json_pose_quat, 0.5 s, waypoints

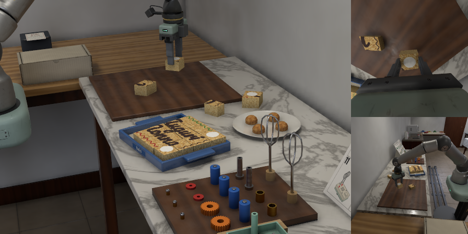R 624 147 898, 0 0 -100, 70 71 0, 47. Base. Camera 112 -1574 1441, 26 89 -38, 95 -30 -5
{"arm": {"position": [0.624, 0.147, 0.898], "rotation": [0.001, -0.378, -0.926, 0.000], "gripper": 0.047}, "base": [0.000, 0.000, 0.000]}

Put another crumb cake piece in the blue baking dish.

{"arm": {"position": [0.567, -0.039, 0.898], "rotation": [0.002, -0.528, -0.849, 0.002], "gripper": 0.045}}
